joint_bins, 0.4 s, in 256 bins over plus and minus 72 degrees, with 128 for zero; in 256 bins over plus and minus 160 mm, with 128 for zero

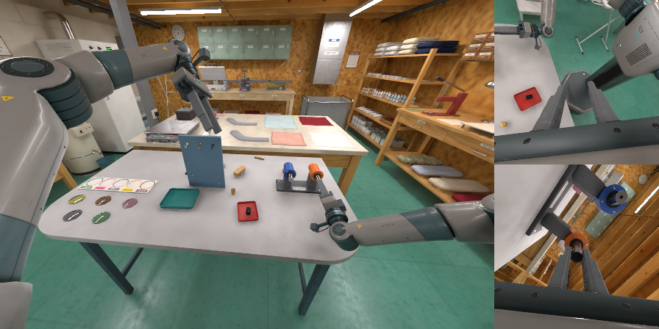R joints 90 41 -132 111 -27 -78 -170, 765 -256 115, 100 2 0, -1 50 87, 21. L joints 120 27 -112 55 -19 111 -57, 608 166 422, -50 -50 -70, -86 20 47, 44. Torso joints 660. Base. Camera 146 10 588, 84 10 -53, 11 -99 0

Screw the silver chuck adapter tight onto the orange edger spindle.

121 131 139 128 126 130 151 0 128 128 128 128 128 128 128 87 128 128 128 128
